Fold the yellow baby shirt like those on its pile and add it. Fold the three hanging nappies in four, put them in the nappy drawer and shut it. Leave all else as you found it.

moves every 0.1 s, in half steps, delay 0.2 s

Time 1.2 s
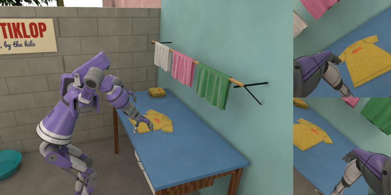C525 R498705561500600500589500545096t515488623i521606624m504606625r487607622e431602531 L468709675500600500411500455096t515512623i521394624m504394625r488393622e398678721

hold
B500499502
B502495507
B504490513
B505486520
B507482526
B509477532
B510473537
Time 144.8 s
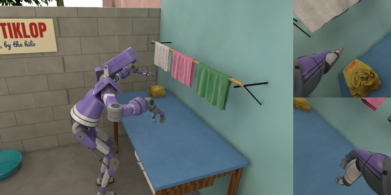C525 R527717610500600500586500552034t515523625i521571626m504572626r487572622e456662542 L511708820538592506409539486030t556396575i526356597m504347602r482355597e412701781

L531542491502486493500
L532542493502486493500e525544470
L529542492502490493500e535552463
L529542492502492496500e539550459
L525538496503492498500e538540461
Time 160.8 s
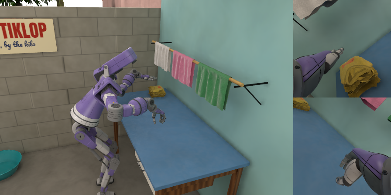C525 R527717610500600500585500552034t515523625i521571626m504572626r487572622e456661542 L514720820539592507410540481032t562401578i526360601m504347603r482356598e438721761

Lt446568519m500527507r503521512
Lt459535504i499507503m500513502r502516507
Lt482517497r501511504
Lr500507502
Lt495504498
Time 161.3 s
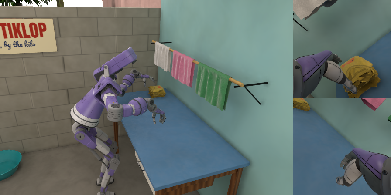C525 R527717610500600500585500552034t515523625i521571626m504572626r487572622e456661542 L514720820539592507410540481096t522506625i521394624m504393625r487388620e438721761

Lr500501500
hold
Lt499501500
B498502501
B493507503
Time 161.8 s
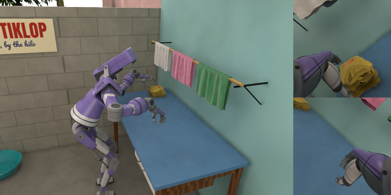C525 R527717610500600500585500552034t515523625i521571626m504572626r487572622e456661542 L514720820539592507410540481096t515512623i521394624m504394625r487393622e438721761

B486513506
B480519509
B474525511
B470529513
B467532514
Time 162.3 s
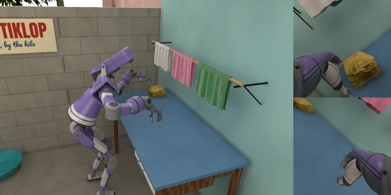C525 R520717617499600500584501554034t515523625i521571626m504572626r487572622e452661547 L503720827539592508411540479096t515512623i521394624m504394625r487393622e430721765

B464534516
B464534516
B464534516
B466533514
B470529513
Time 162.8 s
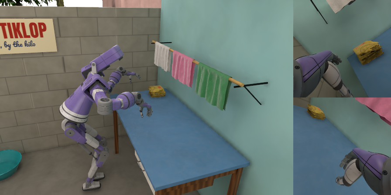C525 R498717639500600500581500559034t515523625i521571626m504572626r487572622e433662566 L468720847538592511412540474096t515512623i521394624m504394625r487393622e397721782

B474525512
B479520509
B485514506
B491508504
hold
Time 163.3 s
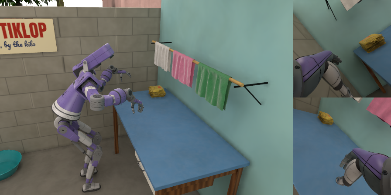C525 R484716652500600500579500562034t515523625i521571626m504572626r487572622e423661575 L446720859538592512413540470096t515512623i521394624m504394625r487393622e379721790

hold
hold
hold
hold
R501496502502500499500t500496500i500504500m500503500r500504500 L502496496t500496501i500510501m500505500r500505500
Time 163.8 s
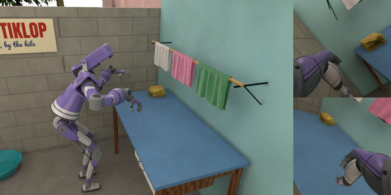C525 R483717653500600500578500562034t515523625i521571626m504572626r487572622e421661576 L444720860538592512413540470096t515512623i521394624m504394625r487393622e376721791

R506494505504502495500t500493500i500507500m500506500r500507500 L507492490502500496500t500490501i500515501m500510500r500510500
R512488509507504490500 L514488482502500493500t500487501i500515501m500512500r500512500
R514482512510504487500 L518482474503500490500t500487500i500514500m500512500r500512500
R519476515512506483500t500499500 L522478466504500489500t500488500i500514500m500512500r500512500
R522472518514508479500 L527472459505500486500t500487500i500506500m500512500r500512500
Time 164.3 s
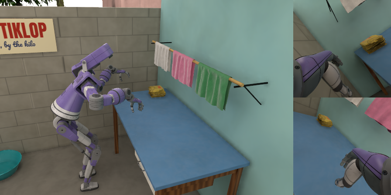C525 R485714655506600504579492560046t515516625i521578626m504578626r487578622e420661576 L446717856542590514415544471073t515498624i521413625m504407625r487407622e376722789

R524468522516508478500 L531468456506500485500t500494500r500509500
R527466522516508475500 L533466452507500482500t500492500i500505500m500501500r500507500
R527466525519508473500 L534466449505500481500t500499500i500502500m500502500r500502500
R528464526521508471500 L536464445507500480500t500499500m500501500r500502500
R528466526518508471500 L536464445508500481500t501487498i500507499m500506499
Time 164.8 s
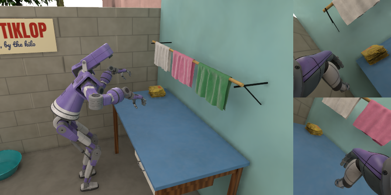C525 R492706660526595516580470552047t515516625i521578626m504578626r487578622e420660576 L454709845553583518422556473051t515486624i521422625m504418625r488421622e379727782

R526466528518508471500 L536464445507500480500t500498500i501500500m500502500
R525466526518508471500 L534464446507500480500t500495500i500502500m500502500
R521468524518506471500 L531468448507500480500t499505501i500496501
R517472522516506472500 L528472451507500480500
R514476522513504475500 L525474453508500481500i500498500
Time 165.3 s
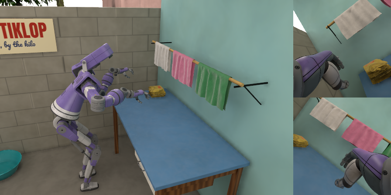C525 R501695668554579529569439538047t515516625i521578626m504578626r487579622e423665578 L464698829569568524436573477042t515480624i521424625m505422625r488422622e386732768

R512478521512504476500 L521476456507500482500
R507482519510504477500 L518478458507500482500t500501500
R506482521512504476500 L518480458507500480500
R506482524510504474500 L517480457507500480500
R504482525510504474500 L516480452508500478500e487512464
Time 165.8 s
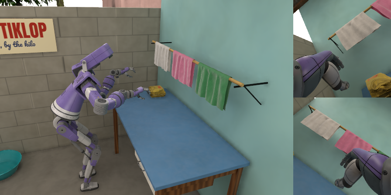C525 R504689674571562535555421528047t515516625i521578626m504578626r487579622e428673581 L470691817580554528449584482046t515484625i521422625m505422625r488422622e389735756

R502482526510502474500 L515480453508500478500e470516478
R501482527512502473500 L513482452508500478500e465516484
R502482529512504473500 L513480452507500477500e466514488
R502484529512504473500e522548531 L514480449509500475500e465512491
R500484530512504476500 L512480450509502475500e471510492
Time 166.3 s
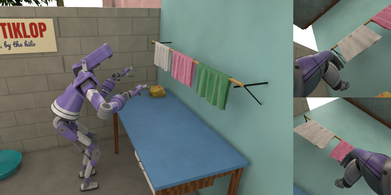C525 R505684681583541538537409519047t515516625i521578626m504578626r487579622e432682585 L474685806588536532466593488047t515484625i521422625m505422625r488422622e384737749

R500484530510504474500 L511482451509502475500e477508493
R500484530510502474500 L511482451509500475500e478506497
R499486528512502476500 L512482453507500477500
R499486528512504476500 L510482454508500478500
R498488530510504477500 L509484455508500478500
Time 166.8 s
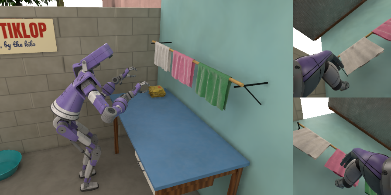C525 R506678688591516538514401508047t515516625i521578626m504578626r487579622e437695594 L477679792593513533488599495047t515484625i521422625m505422625r488422622e377740747

R498488530510502477500 L509486455508502478500
R498488527508502478500 L509486460507502480500
R500488526508502481500 L507486464508500481500
R500490523509502483500 L506488465507500482500
R499490521508502484500 L506490468506502485500e499490538
